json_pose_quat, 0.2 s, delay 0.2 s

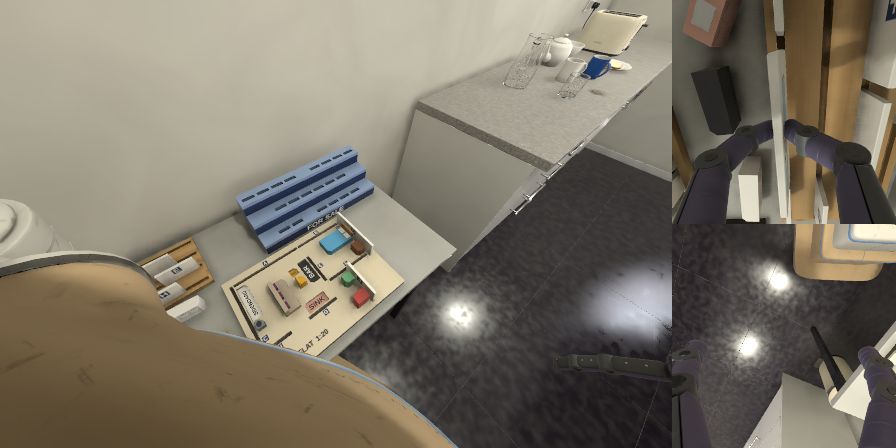R 281 -301 280, 0 0 -100, 0 100 0, 126, tips 0 -74 146, 0 74 147. L -70 621 108, 0 0 -100, 39 92 1, 1, tips 0 6 145, 0 -12 146. Base. Head 29 52. Camera 80 38 664, 54 30 -79, 48 -88 0
{"right": {"position": [0.281, -0.301, 0.280], "rotation": [0.001, 0.000, -1.000, 0.002], "gripper": 0.126, "thumb": [0.000, -0.074, 0.146], "index": [0.000, 0.074, 0.147]}, "left": {"position": [-0.070, 0.621, 0.108], "rotation": [0.001, 0.199, 0.980, 0.003], "gripper": 0.001, "thumb": [0.000, 0.006, 0.145], "index": [0.000, -0.012, 0.146]}, "base": [0.000, 0.000, 0.000], "head": [0.498, 0.902]}

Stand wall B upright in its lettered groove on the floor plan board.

{"right": {"rotation": [0.001, 0.000, -1.000, 0.001]}, "left": {"position": [-0.032, 0.598, 0.136], "rotation": [0.000, 0.199, 0.980, -0.004], "gripper": 0.000, "thumb": [0.000, -0.019, 0.129], "index": [0.000, 0.027, 0.121]}, "head": [0.495, 0.903]}
